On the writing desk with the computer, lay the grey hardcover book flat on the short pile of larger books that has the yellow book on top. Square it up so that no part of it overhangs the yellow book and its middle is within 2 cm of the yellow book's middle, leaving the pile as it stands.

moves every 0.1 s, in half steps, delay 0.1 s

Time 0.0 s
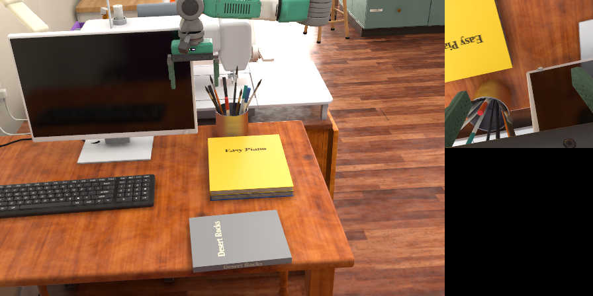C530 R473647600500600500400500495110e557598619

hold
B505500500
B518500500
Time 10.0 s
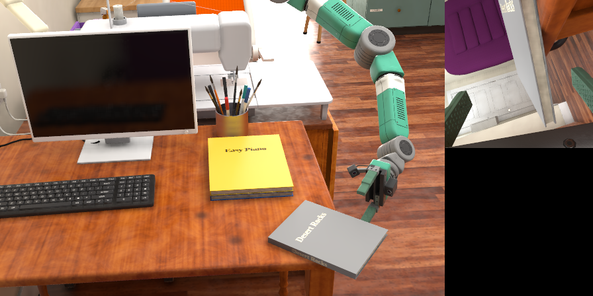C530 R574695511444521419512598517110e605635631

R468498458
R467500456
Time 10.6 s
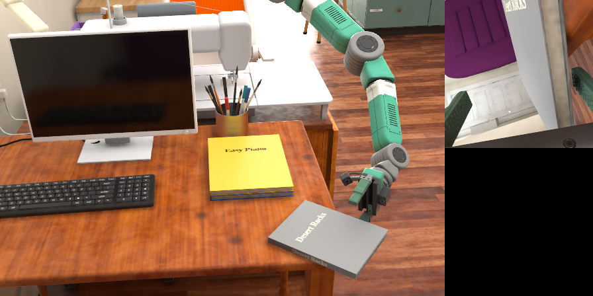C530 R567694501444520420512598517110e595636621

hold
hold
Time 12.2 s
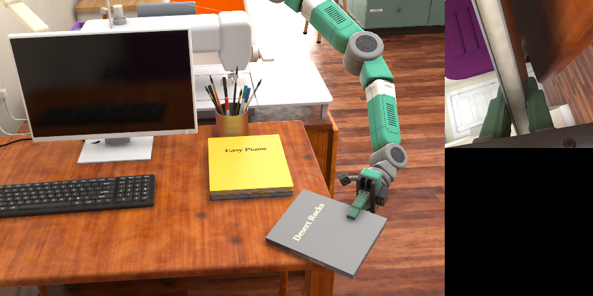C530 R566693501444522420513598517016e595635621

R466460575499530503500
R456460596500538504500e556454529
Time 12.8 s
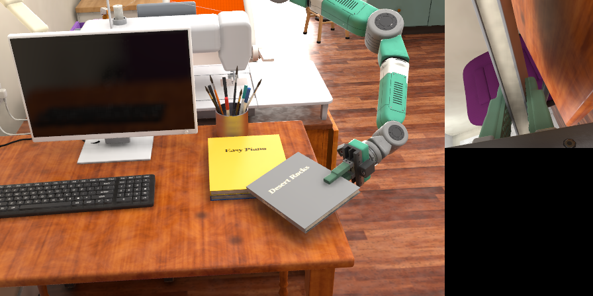C530 R554684527420522444519598512016e610622629

R454488609500542504500
R455494611500540504500e515478510
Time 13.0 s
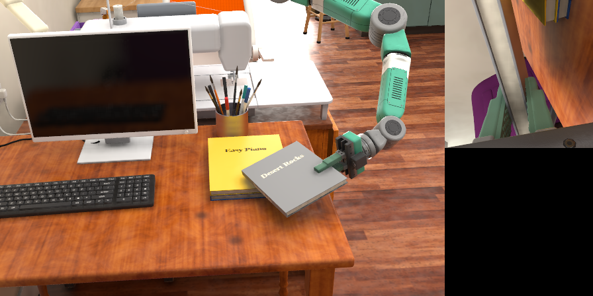C530 R550682538413522456520597509016e613619632

R454498613500540504500e512478509
R459500609499538503500e509482504
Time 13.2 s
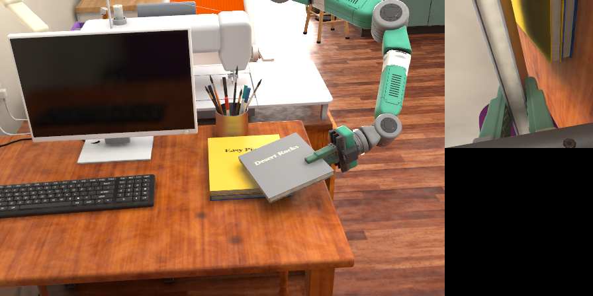C530 R545682549408522468521598506016e615616633

R461502600501536502500
R469502578502528504500
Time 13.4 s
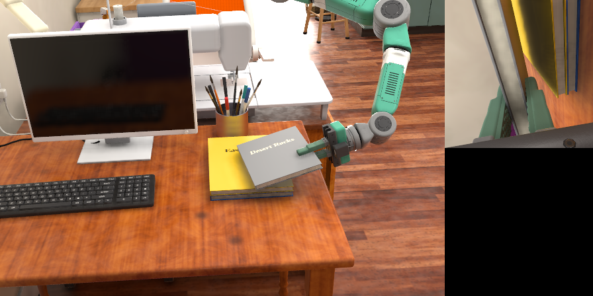C530 R541683559404522481522597503016e616614634

R478506553502520504500
R487514527
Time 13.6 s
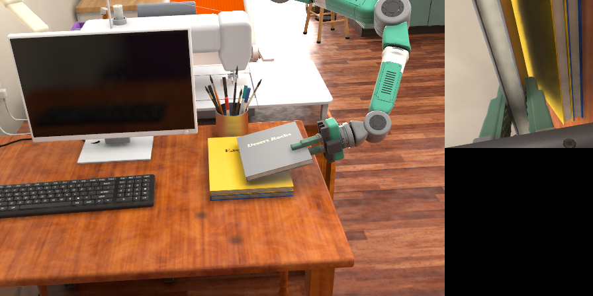C530 R538683566403522489522598501016e617613634

R495520512
R499514503
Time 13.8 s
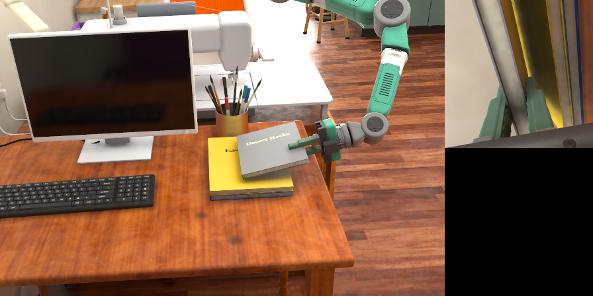C530 R537685569403522492522598501016e616613634

R500506500502502504500
hold
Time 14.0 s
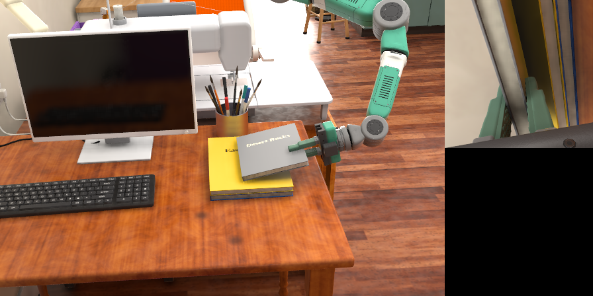C530 R537686569403521492521598501016e616615634

hold
hold
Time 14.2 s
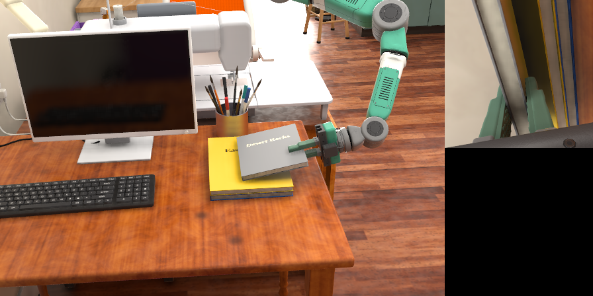C530 R537687569402520493520598501016e615616633

R500500500500500500540
R500500500500500500540
R500500500500500500540
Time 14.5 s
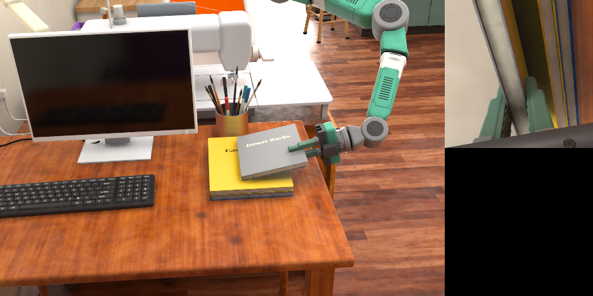C530 R537687569402520493520598501021e615616633

R500500500500500500540
R502498499499500498540
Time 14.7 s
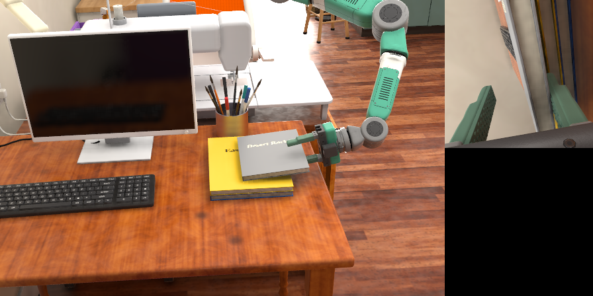C530 R537687569402520493520598501060e615616633

R502498499499500498520
hold
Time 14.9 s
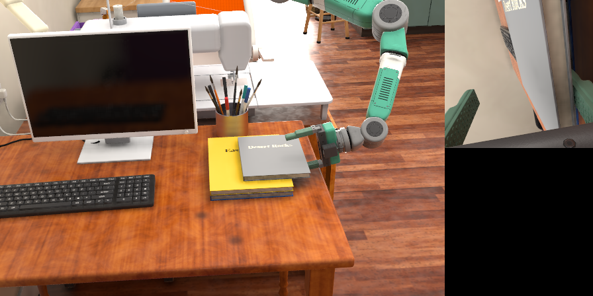C530 R537687569402520493520598501100e615616633

hold
hold
hold
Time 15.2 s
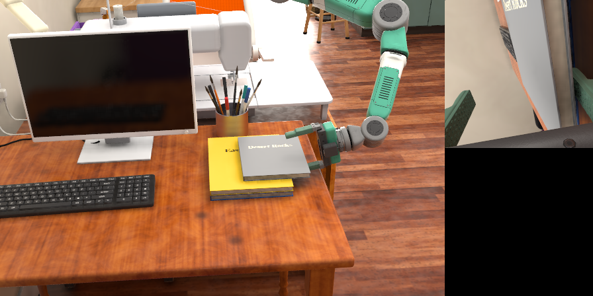C530 R537686569402521493521598501102e615616633

R522500502
R545500503e512510523
R567498507
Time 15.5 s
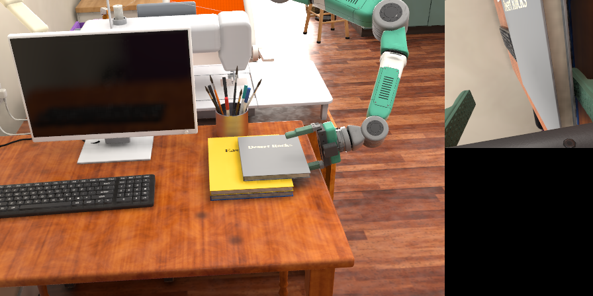C530 R538686569402521493521598500102e616616634

R567494514e520508533
R546480530503502501500e526492540
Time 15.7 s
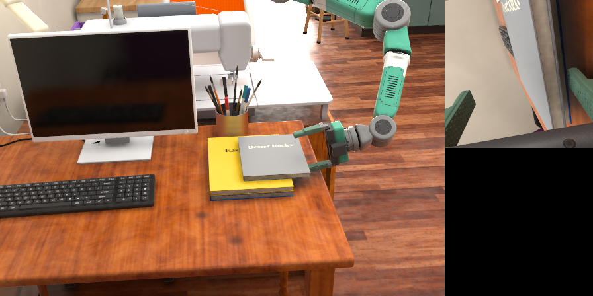C530 R544686570402521493521598501102e617617637

R517468548503504501500e530478543
R492466548e525472534
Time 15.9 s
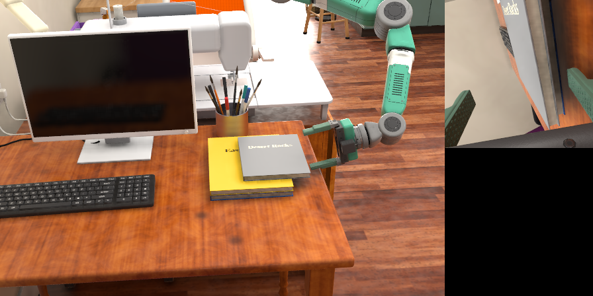C530 R550685572402521493521598501102e620616641

R480474534500504500500e515478519
R466486516e504490503
